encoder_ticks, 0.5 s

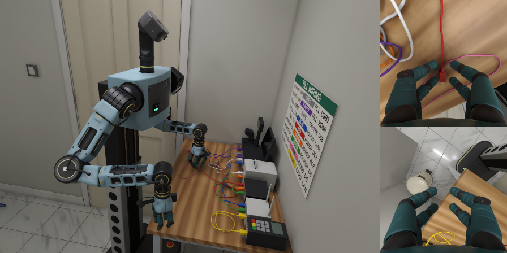R joints -26 41 2 128 37 -95 -110, 295 -315 98, 0 0 -100, -68 73 0, 22, tips 18 -19 131, 19 19 131, -19 19 131, -19 -19 131. L joints -32 -7 -4 125 -8 -94 62, 256 201 34, 0 0 -100, -45 -89 0, 23, tips 19 20 131, 19 -19 131, -19 -19 131, -19 19 131. Torso joints 871. Base. Camera 593 -903 798, -31 86 -41, 93 36 6
1756,2517,2069,3509,2474,963,796,22,18,-19,131,19,19,131,-19,19,131,-19,-19,131,1684,1972,2003,3474,1959,983,2757,23,19,20,131,19,-19,131,-19,-19,131,-19,19,131,871,0,0,2048

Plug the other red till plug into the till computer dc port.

1758,2517,2068,3508,2474,962,796,23,18,-20,131,19,20,131,-19,19,131,-19,-20,131,1689,1971,2009,3433,1961,1020,2761,23,19,20,131,19,-20,131,-19,-19,131,-19,20,131,871,0,0,2048
